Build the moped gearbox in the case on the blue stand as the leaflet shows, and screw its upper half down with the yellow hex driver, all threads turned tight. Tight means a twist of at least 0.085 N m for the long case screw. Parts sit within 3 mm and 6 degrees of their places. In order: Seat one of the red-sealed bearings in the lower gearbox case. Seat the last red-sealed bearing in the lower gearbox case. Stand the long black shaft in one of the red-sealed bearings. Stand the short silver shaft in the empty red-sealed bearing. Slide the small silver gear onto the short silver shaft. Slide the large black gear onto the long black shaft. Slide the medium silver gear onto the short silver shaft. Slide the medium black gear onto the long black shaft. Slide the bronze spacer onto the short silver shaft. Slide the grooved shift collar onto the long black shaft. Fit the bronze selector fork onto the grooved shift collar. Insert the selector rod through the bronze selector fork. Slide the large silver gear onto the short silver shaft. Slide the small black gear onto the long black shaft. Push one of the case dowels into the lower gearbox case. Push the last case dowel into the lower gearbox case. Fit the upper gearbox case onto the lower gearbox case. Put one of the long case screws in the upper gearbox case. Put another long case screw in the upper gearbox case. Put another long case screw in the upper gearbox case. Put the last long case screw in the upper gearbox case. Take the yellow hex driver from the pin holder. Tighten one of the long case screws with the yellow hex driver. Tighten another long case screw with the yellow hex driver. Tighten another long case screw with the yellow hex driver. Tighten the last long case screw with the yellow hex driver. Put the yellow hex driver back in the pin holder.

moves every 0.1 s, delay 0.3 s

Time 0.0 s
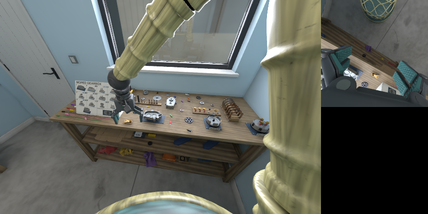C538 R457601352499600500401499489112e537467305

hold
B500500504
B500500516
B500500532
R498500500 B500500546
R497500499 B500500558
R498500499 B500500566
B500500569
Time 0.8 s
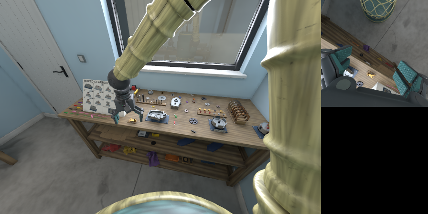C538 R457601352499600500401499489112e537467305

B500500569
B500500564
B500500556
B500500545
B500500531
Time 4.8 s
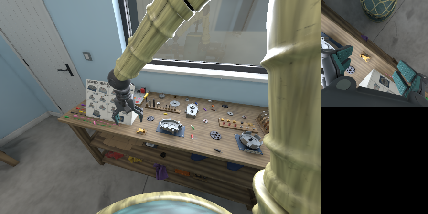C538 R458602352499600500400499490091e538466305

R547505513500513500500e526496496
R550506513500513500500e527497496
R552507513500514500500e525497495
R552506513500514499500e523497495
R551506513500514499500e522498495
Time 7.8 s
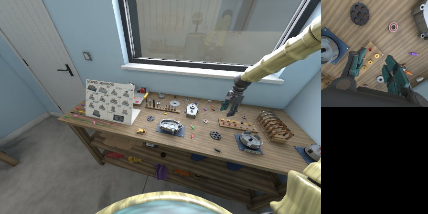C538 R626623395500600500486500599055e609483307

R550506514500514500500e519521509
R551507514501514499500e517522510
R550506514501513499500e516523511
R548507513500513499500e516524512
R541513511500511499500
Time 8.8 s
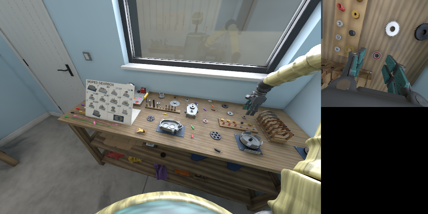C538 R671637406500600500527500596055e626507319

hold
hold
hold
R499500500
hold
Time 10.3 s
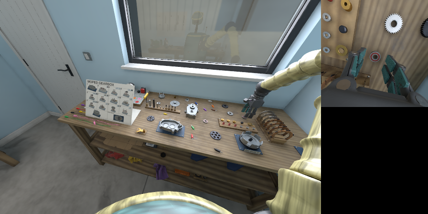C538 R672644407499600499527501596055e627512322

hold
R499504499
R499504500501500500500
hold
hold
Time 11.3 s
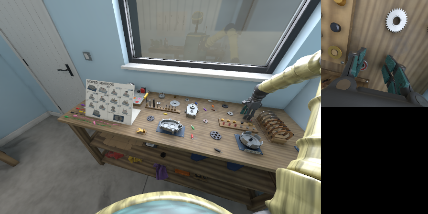C538 R672645408500600499527501596055e627514323

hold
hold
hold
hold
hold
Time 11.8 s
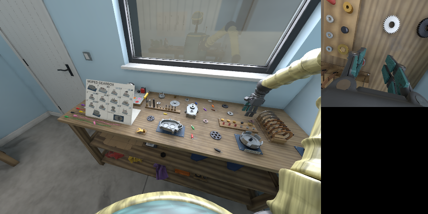C538 R672638408500600500527500596055e627510321

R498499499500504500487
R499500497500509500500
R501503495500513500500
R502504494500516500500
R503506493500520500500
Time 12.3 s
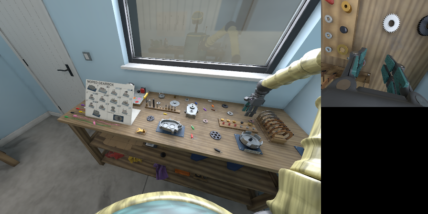C538 R672639407499600500536500593042e626510321

R502506493500522500500
R502505493500522499500
R501504493500521499500e493499505
R502504493500520500500
R502504494500519500500
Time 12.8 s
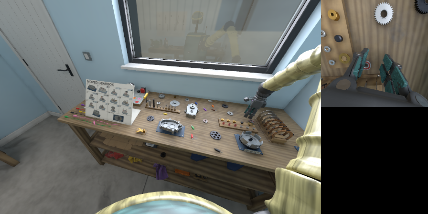C538 R674642403500600500568500573042e622509324

R502504495500515500500
R500502496500511500500
R499500497500506500500
hold
R500500500
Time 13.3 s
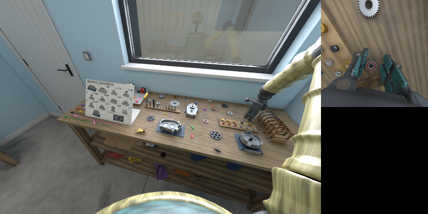C538 R675644401499600500586500552042e619509326

hold
hold
R501502497500498500500
R502506495500497500500
R502508496
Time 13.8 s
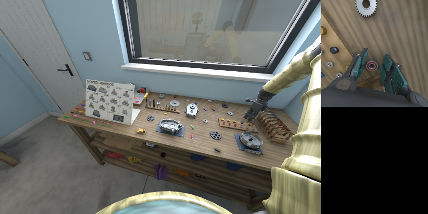C538 R675645401499600500586500550042e619509327

R501508498500499500500
R500504499
hold
hold
hold
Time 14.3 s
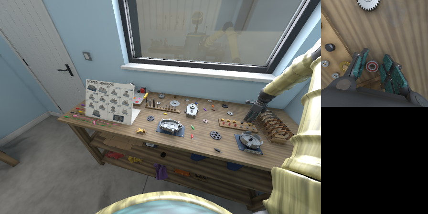C538 R676648399499600500585501553042e621511327

R499499500500500499460
R499499500500500500460
R499499500500500500460
R500499499
hold
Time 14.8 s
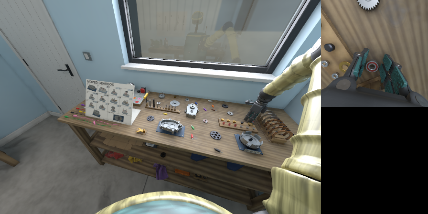C538 R676648399499600500585500553034e621511327

hold
R499497500
R499489500
R499478500
R499465499e495481489
R496457498500499500500e493477486
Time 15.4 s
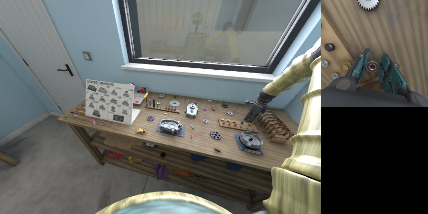C538 R676648399500600500585500553033e620510326

R485462498499498500500e487475488
R473472496499497500500
R460486495500495500500
R450495493500493500500
R446499492499493500500
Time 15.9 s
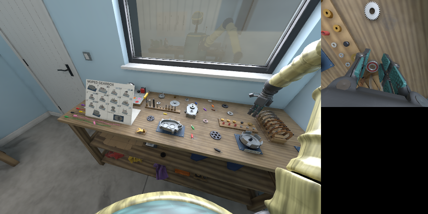C538 R672630399500600500584500555033e614498320

R445499492499493500500e475481496
R446499493500493500500
R446499492500493501500
R446499493500493501500
R446499493500493500500e476487496
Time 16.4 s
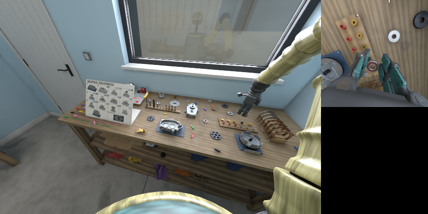C538 R645628395500600500576500565033e600486318

R446499492499493500500
R447499492499493501500
R447499493500493501500
R446499493500493501500
R446499492500493500500e474491497
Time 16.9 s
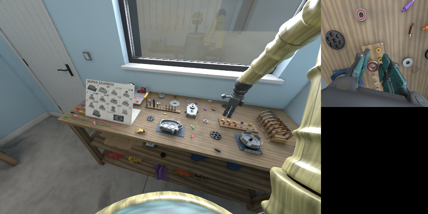C538 R615627392500600500567500574033e585479317

R447499492500493500500
R447500493500493501500
R446500493500493501500
R446499493500493500500e473495497
R447499493500493500500
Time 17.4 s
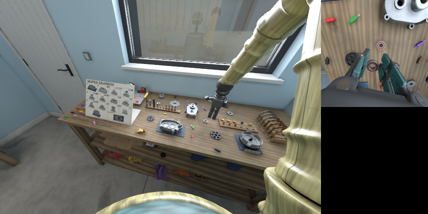C538 R586627388500600500556500583033e569474316

R447499492499493501500
R447499493500493501500
R447500493500493501500
R446500493500493500500e473499497
R447499493500493500500e474499497
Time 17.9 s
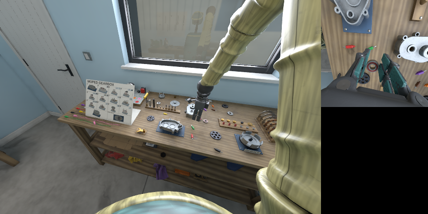C538 R554627384500600500544500590033e552471314

R448499493500493501500
R449500493500493501500
R453502494500494501500
R468507497500496501500
R484512499
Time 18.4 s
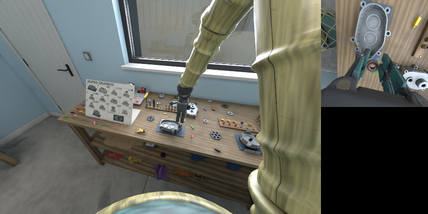C538 R525628381500600500531500595033e535471312

R496510500
hold
R500499499500499500500
hold
R500501500
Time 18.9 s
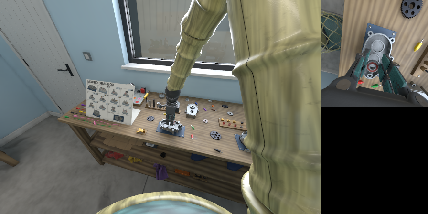C538 R515632380500600500528500596033e530474314

R500508501
R500514502
R500516502501501500500
R500515501
R500510500
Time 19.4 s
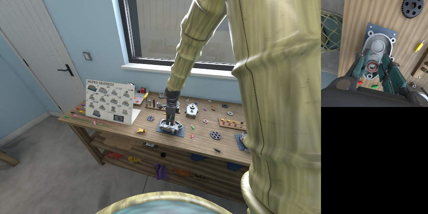C538 R516634380500600500527500596033e529475317

R499506500
R499505500
R500505500
R500502500500500501500e507501503
R500500500e508500502
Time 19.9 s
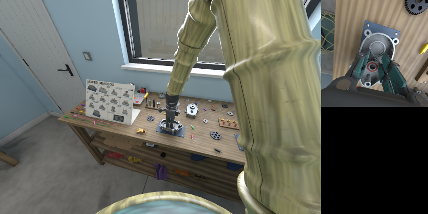C538 R515640380500600501528499596034e528479320

Re505500501
hold
hold
hold
R500500500500500500510
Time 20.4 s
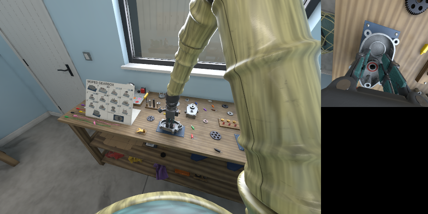C538 R515640380499600501528500596033e529478320

R500500500500500500505
hold
hold
hold
hold
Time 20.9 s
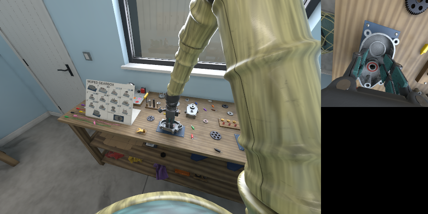C538 R516640380499600501528500596039e530478320

R501498500
R502493499
R506492498
R512495496
R512498497
R507500499
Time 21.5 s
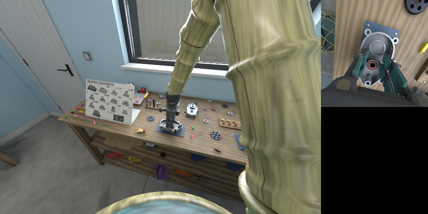C538 R518638380499600501528500596039e531477319

hold
hold
hold
R500499500500500500461
hold
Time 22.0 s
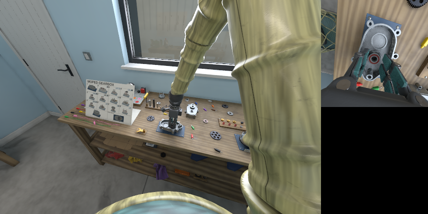C538 R520638379499600501528500596039e533476319

hold
hold
hold
hold
R500502499
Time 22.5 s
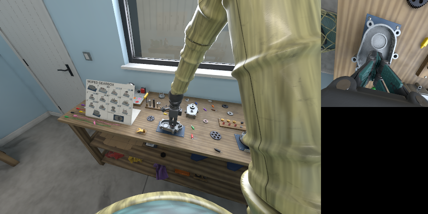C538 R520638379499600501528500596000e533476318

R500504499
R500507500
R499508501
R499511500
R499515500
R499517500
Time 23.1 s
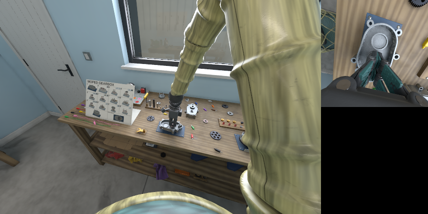C538 R520639380499600501528499596000e533477320

hold
hold
R499503500
R501492501e506495494
R506479502e512488487
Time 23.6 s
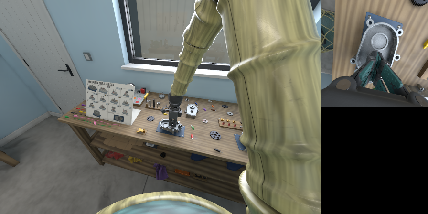C538 R520640380499600501528499596000e532478321

R512470502e515484483
R510479501e510489488
Re504497496
hold
R499500500
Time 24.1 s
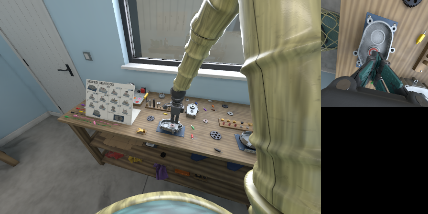C538 R524630380499600501528499596000e536472315

hold
hold
R500501500
hold
hold
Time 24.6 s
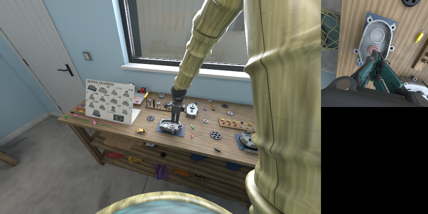C538 R524630380499600501528500596000e537472314

hold
R522497505500499500540
R545496511500499500540
R555497513501500500540e540500506
R554499513500500500540e539502506
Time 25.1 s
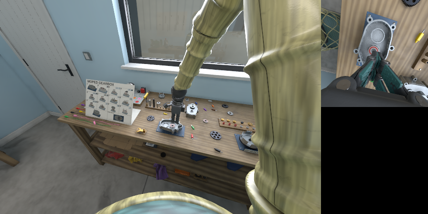C538 R528630381499600501527500596000e540472314

R553499514500500500516e537504506
R552500514e535506505
R553500513e534506504
R554500513500499499500e533507504
R553500513e533508503
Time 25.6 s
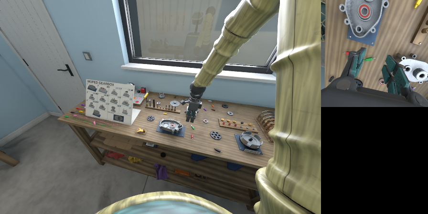C538 R560629389498600501527500596055e561474317

R551501513e531509503
R544507512e526512507
R534514509e520514511
R519520505e511514513
R507521502e504513513
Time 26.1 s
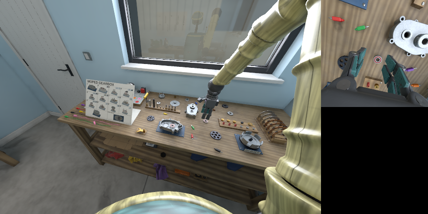C538 R587632395499600501526500597055e580479319

R500514500
hold
R499499499
hold
R500501500
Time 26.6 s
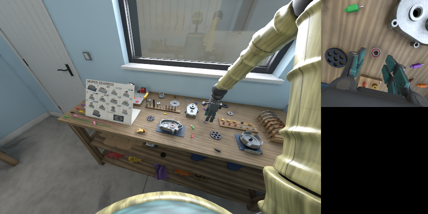C538 R590639396499600501526500597055e583484324

R500510501
R501519501
R501521501
R500518500
R499510499
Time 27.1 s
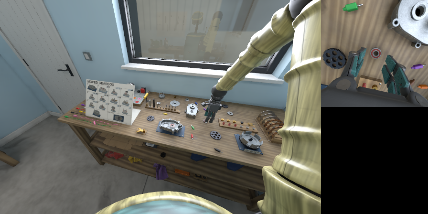C538 R591644396499600501526500596055e583487327

R499503499
hold
hold
R500499500500500500460
R500499500500500500460
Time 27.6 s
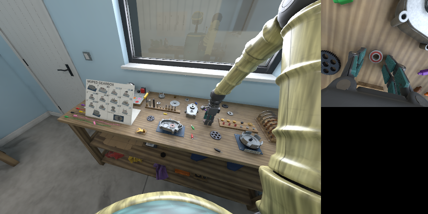C538 R591648396499600501526499597055e583490330

R499499500500500500460
R499500500500500500463
hold
hold
R500498500
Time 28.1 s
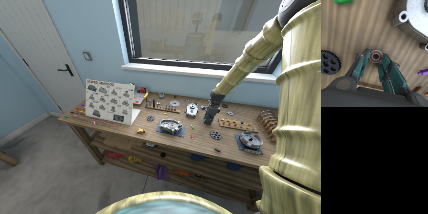C538 R591648396499600501526500597033e583490330

R500489500
R500478500
R499464499e499480479
R496456498e498476474
R484462496e489477478
R470475494e479482486
R457489492e471487494
